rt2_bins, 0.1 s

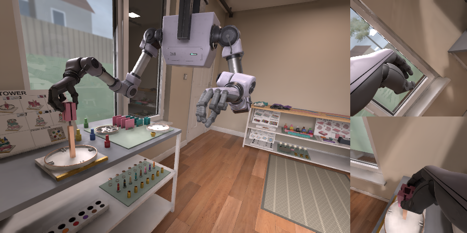R 555 -278 238, 7 50 -86, 99 -13 1, 30, tips 15 24 124, 22 69 125, 5 69 125, -12 43 55, -28 41 51. L 502 260 272, 56 -10 -82, -72 42 -55, 16, tips 15 -31 125, 22 -62 125, 5 -62 125, -11 -40 66, -27 -38 60. Base. Camera 952 364 390, -89 -39 -24, -42 90 8

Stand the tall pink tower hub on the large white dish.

0 128 128 123 128 128 128 216 128 128 128 128 128 128 128 128 128 128 128 128 128 128 128 128 128 128 128 128 128 214 128 128 128 128 128 128 128 128 128 128 128 128 128 128 128 128 128 128
